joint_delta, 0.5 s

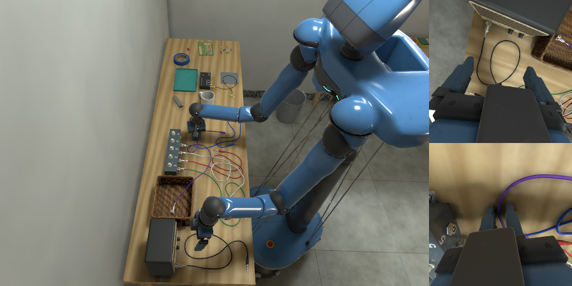R joints 12 14 77 0 -91 73, 514 -306 12, 0 -1 -100, -100 -9 0, 22. L joints 16 18 106 3 -110 -12, 550 339 208, 24 1 -97, 5 -100 0, 94. Torso joints 725. Base. Camera 585 805 1373, -10 -61 -78, -99 10 5

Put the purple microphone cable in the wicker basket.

R500500499500501500478 B500500500
